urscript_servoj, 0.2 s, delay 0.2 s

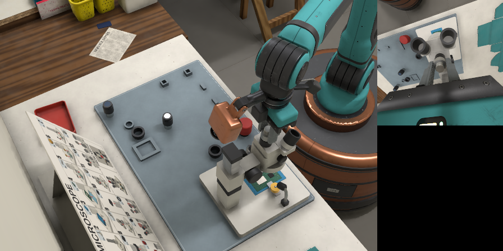R joints -23 7 84 0 88 27, 675 264 254, 1 0 -100, 6 100 0, 29. Camera 1164 743 1183, -30 -51 -80, -85 53 -2
servoj([-0.4073, 0.1154, 1.4735, -0.0049, 1.5354, 0.4719])
rq_move(189)

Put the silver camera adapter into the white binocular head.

servoj([-0.4076, 0.1159, 1.4755, -0.0025, 1.5387, 1.0644])
rq_move(255)
